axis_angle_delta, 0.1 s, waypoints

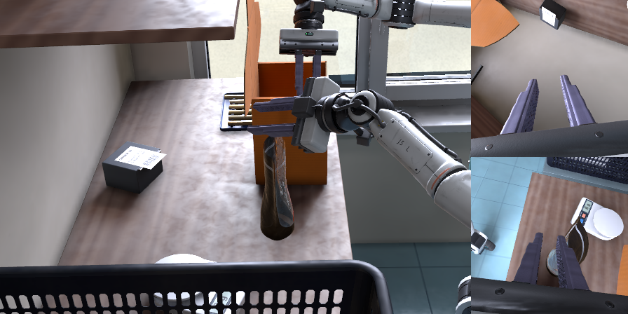R 492 57 310, -14 67 -73, 95 29 7, 22. L 533 274 385, 88 -33 -35, 3 77 -64, 36. Base. Camera 155 1378 1045, 31 -79 -54, -94 -33 -6

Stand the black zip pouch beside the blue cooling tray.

right position: 2.4 4.1 -2.8; rotation: -0.99 -0.09 -0.12 15.6
left position: 0.5 4.6 3.5; rotation: -0.50 -0.82 0.26 18.7
